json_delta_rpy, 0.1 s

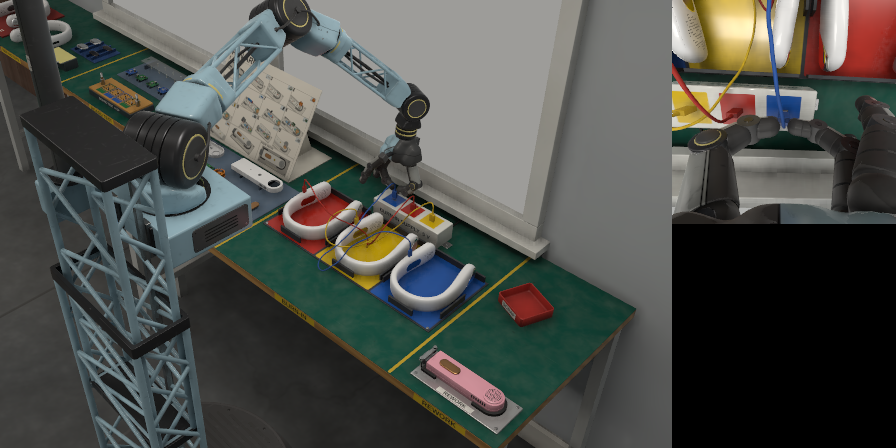R 813 55 84, -14 1 -99, -4 100 1, 9, tips 0 -17 158, 30 100 174, 0 14 160, -30 99 174. Base. Camera -637 -1230 1489, 54 57 -62, 73 -68 0

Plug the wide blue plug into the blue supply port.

{"arm": {"position": {"x": 0.3, "y": 0.3, "z": -0.7}, "grip": 0.00}}
